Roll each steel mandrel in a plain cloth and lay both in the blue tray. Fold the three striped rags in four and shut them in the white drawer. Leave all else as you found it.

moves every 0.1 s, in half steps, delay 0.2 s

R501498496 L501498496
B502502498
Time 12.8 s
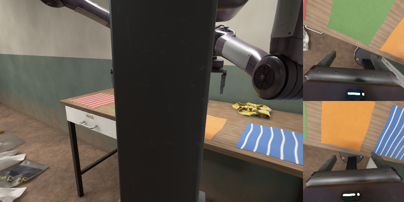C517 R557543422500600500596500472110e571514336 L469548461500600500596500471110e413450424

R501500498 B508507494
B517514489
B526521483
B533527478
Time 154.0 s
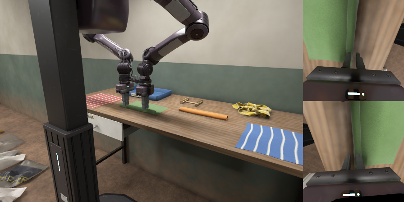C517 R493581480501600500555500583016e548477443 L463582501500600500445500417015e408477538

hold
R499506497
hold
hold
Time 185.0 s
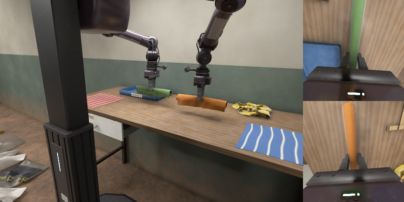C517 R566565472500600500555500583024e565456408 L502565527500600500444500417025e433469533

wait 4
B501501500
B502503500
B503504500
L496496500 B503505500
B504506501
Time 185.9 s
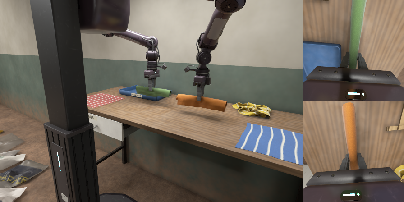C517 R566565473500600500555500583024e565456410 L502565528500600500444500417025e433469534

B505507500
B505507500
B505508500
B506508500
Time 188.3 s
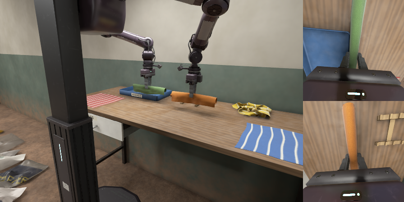C517 R559565490500600500555500584024e559456427 L495565545500600500445500417025e426469550

B505508500
B506508500
B506508500
B506508500
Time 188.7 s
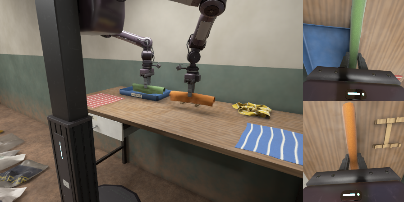C517 R558565494500600500555500584024e557456430 L493565549500600500445500417025e425469554

L496494499 B506508500
B505508500
B505507500
B504506500
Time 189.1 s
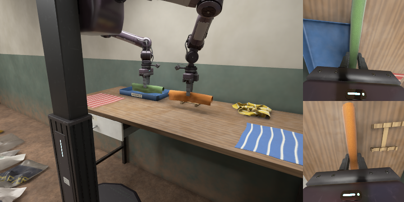C517 R556565498500600500555500584024e555456434 L492565553500600500445500417025e423469558

B504505500
B503505500
B502503500
B501502500
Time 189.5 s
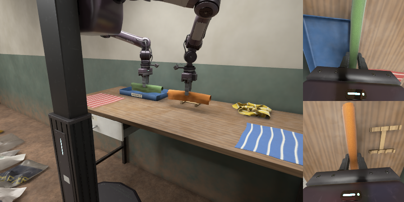C517 R555565501500600500555500584024e554456437 L491565556500600500445500417025e422469561

hold
hold
B501501500
B502503500
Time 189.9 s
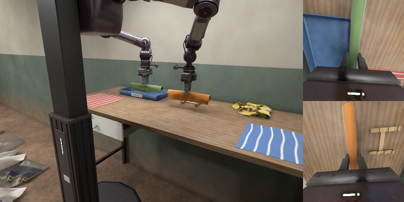C517 R555565501500600500555500584024e554456438 L491565556500600500445500417025e422469562

B503505500
B504506501
B505506501
B505507500
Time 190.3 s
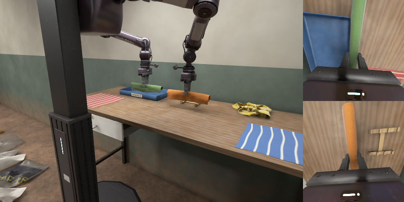C517 R554565503500600500555500584024e553456440 L490565558500600500445500417025e421469564

B505507500
B505508500
B506508500
B506508500
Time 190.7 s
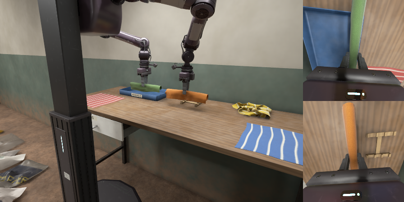C517 R553565507500600500555500584024e552456444 L488565562500600500445500417025e419469567

B506508500
B505508500
B505508500
B505507500
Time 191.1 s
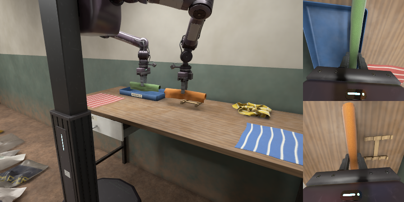C517 R551565511500600500555500584024e550456448 L487565566500600500445500417025e418469572

B504506500
B503504500
B503503500
B502503500
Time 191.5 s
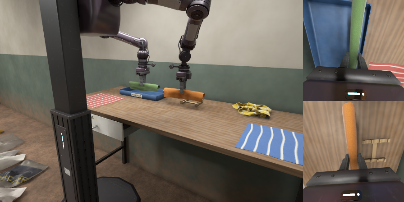C517 R550565514500600500555500584024e549456451 L485565569500600500445500417025e417469575

hold
B501502500
B503503501
B503504500
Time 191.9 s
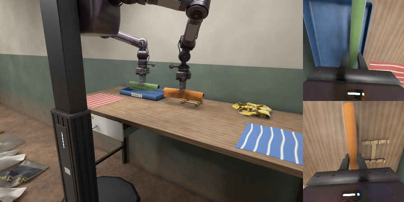C517 R550565515500600500555500584024e549456452 L485565570500600500445500417025e416469576

hold
hold
hold
hold
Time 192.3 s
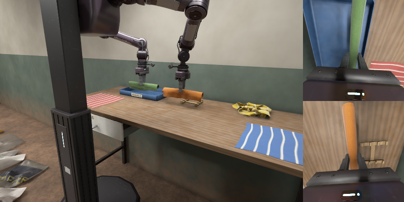C517 R549565517500600500555500584024e548456453 L484565572500600500445500417025e416469577

hold
hold
hold
hold
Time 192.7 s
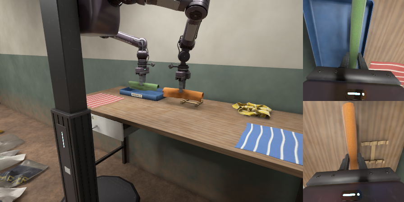C517 R549565516500600500555500584024e548456453 L485565571500600500445500417025e416469577

hold
hold
hold
L502496512503500497500
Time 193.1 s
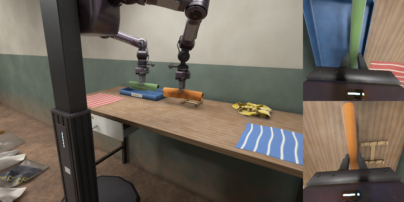C517 R549565517500600500555500584024e548456453 L484565571500600500445500417025e416469577

L507500531507500494500
L516504553511500494500
L522508569514500491500
L525510574515500489500
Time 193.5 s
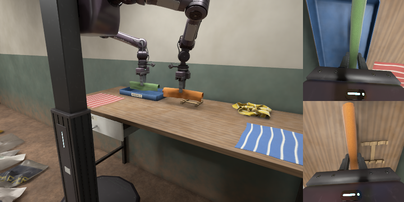C517 R549565516500600500555500584024e548456453 L487567578503600505445506417025e416469577

L522512571515500489500
L517516554512500492500
L510520534509500495500
L503524514
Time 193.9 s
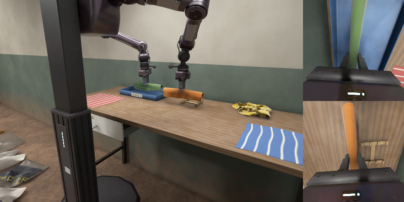C517 R549565517500600500555500584024e548456453 L493571593510598515446518418025e418469575

L497526503501500498500
L492522493497502501500
L487516489495500502500
L488510487492500503500
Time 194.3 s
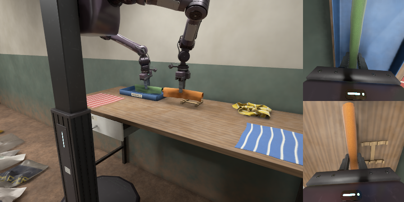C517 R549565517500600500555500584024e548456453 L493578595511598516445519418025e421472572

L485508483491500507500
L485508483491500507500
L486506482491500505500
L487504484494500504500
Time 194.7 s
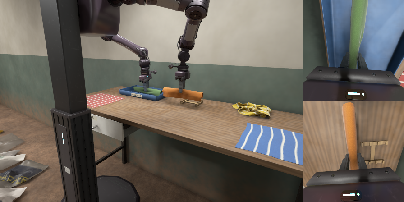C517 R549565517500600500555500584024e548456453 L491581592506599509445511417025e424474568

L488502487
L487502489
L487502489500500500500
L490500494
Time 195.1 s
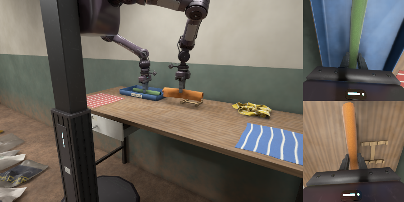C517 R549565517500600500555500584024e548456453 L490583589504600506445508417025e425475567

L491498494
hold
hold
hold
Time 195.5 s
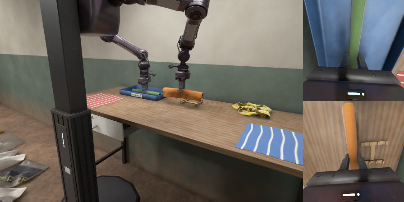C517 R549565517500600500555500584024e548456453 L489585588504600506445507417025e424476567

hold
L496494499
hold
L495496496
hold
L494496498
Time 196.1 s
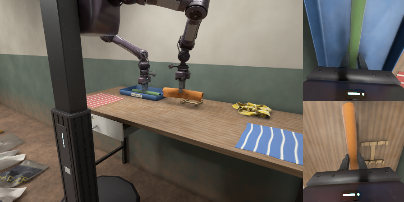C517 R549565517500600500555500584024e548456453 L489585588504600506445507417025e424476566

hold
hold
R496492499 L494492498
hold
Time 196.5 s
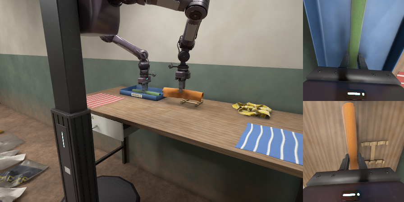C517 R549565517500600500555500584024e548456453 L489585588504600506445508417025e425476566

hold
hold
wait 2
L494498498500500500510
hold
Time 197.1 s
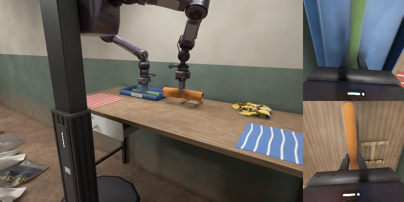C517 R549565517500600500555500584024e548456453 L489585588504600506445507417025e424476566

L494496498500500500507
hold
hold
L494496498501500498503
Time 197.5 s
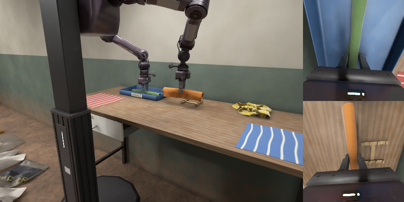C517 R549565516500600500555500584024e548456453 L489585588504600506445507417034e425476566

L494496498501500498505
hold
hold
hold
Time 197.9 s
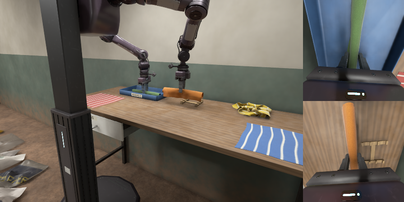C517 R549565516500600500555500584024e548456453 L489585588504600506445508417037e424476567

hold
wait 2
L494490498
L493480495
L493474495
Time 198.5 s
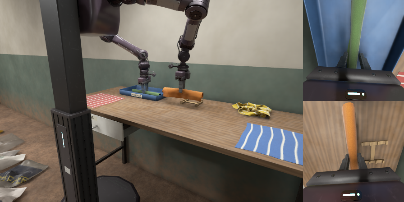C517 R549565516500600500555500584024e548456453 L489584588504600506445508417037e424476567

L494472498497500501500
L494472498
L495472496500500500500
L494476498
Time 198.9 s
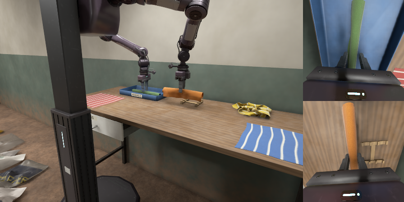C517 R549565516500600500555500584024e548456453 L489579588504600505444507417037e422473570

L494482498
L494488498
hold
hold
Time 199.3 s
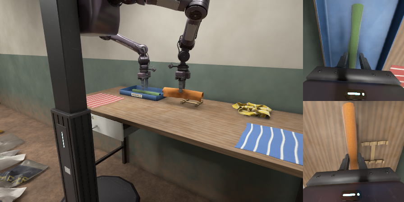C517 R549565516500600500555500584024e548456453 L488575588504600506445507417037e420472573

hold
R488494508 L487494499
R478494517 L476488501497500501500
R462494530 L460480508495500502500
R449494542 L448476512495500502500
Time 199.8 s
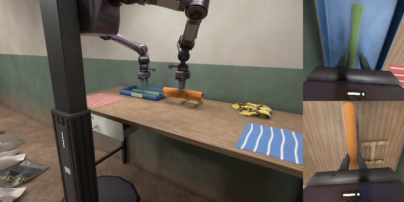C517 R548565518500600500555500584024e548456455 L487575588504600506445507417037e418471574

R442494550 L441474513494500504500
R439496551 L438476514494500504500
R440496554503500499500 L440480515
R442498555503500497500 L443486514497500501497
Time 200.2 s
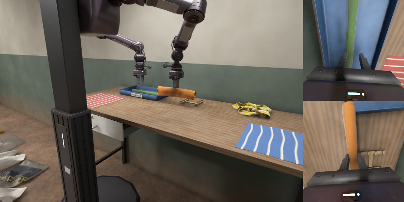C517 R539565526500600500555500584024e547459461 L478570590501600502444503417037e410470579

R442498555503500497500e482514562 L445492515
R441498556503500497500e479512565 L445494515499500502496
R443496557505500498500e476512561 L444496517
R441498556505500498500 L446496517500500500500
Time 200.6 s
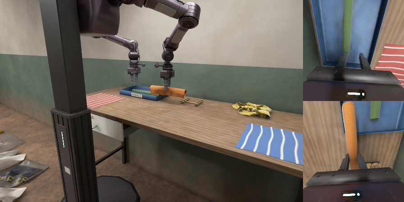C517 R525566540502600502555497584024e543463476 L465567594500600500444500417037e396468585

R442498555 L445496515
R442498555503500497500 L447496516500500500497e460488508
R444498555505500498500 L447496516e463486507
R444498555505500498500 L448496516
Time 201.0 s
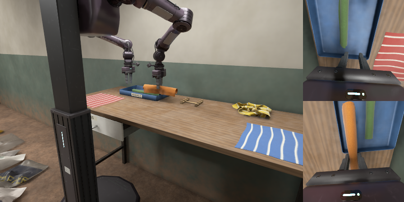C517 R512567552503600505555494583024e536467489 L453567598500600500444500417030e385466587

R444498555503502497500 L447496516
R444498555503502497500 L447496516500500500497
R444496555505500498500 L447496516
R444496555505500498500 L449496514
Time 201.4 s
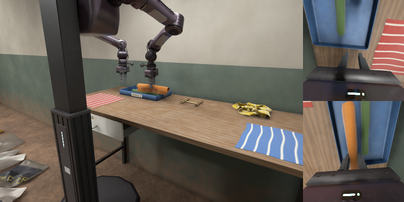C517 R500568565505600507555491583024e526470500 L441566603500600500444500417027e375464588

R448498550505500498500 L452496513
R455498544 L457494511
R466498532503500499500 L467496508
R477496519503500499500 L480496503
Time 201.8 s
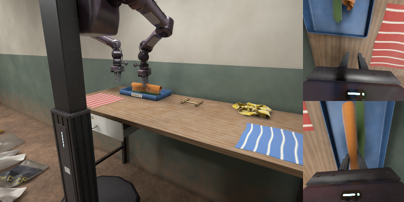C517 R488568578507599511555487582024e515471510 L430566606500600500445500417027e366462587

R491494507 L492496499
hold
R501494496
hold
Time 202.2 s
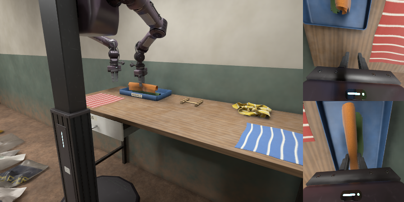C517 R484569582508599511555486582024e511471512 L426565608500600500444500417027e364461587

L499498497
hold
R500496494 L500500496
R502496494 L501500496
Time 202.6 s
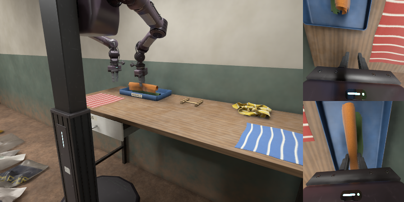C517 R484569582508599512555486582024e511471512 L427565608500600500444500417027e364461587

R504496495
hold
hold
hold
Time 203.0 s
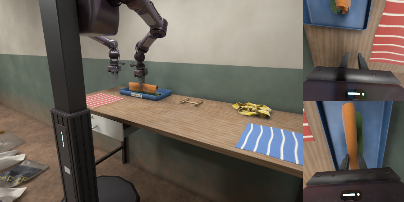C517 R484569582508599512555486582024e511471512 L427566608500600500444500417027e364461587

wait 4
R500500496
R500508496
R500516496
R500522496
